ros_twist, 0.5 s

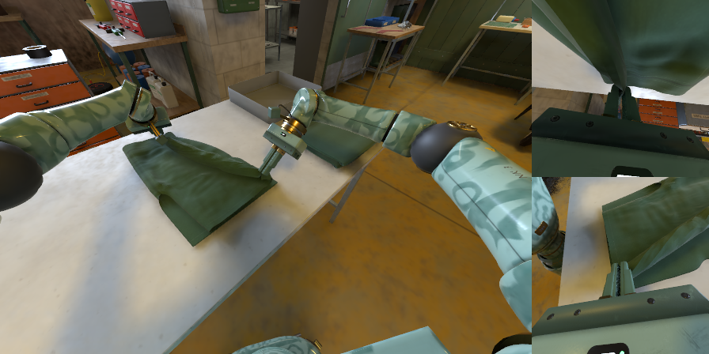R 556 -87 59, -38 66 -65, 87 50 0, 4. L 826 247 53, 59 16 -79, -27 96 0, 8. Base. Head -12 48. Camera 214 -17 417, 65 -14 -74, -21 -98 0

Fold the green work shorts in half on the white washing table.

right_twist: {linear: {x: 0.012, y: -0.018, z: -0.049}, angular: {x: 0.06, y: 0.02, z: 0.00}}
right_gripper: {position: 0.000}
left_twist: {linear: {x: 0.001, y: -0.001, z: -0.010}, angular: {x: 0.00, y: 0.00, z: 0.00}}
left_gripper: {position: 0.007}
cmd_vel: {linear: {x: 0.000, y: 0.000}, angular: {z: 0.000}}
head: {pan: 0.00, tilt: 0.00}
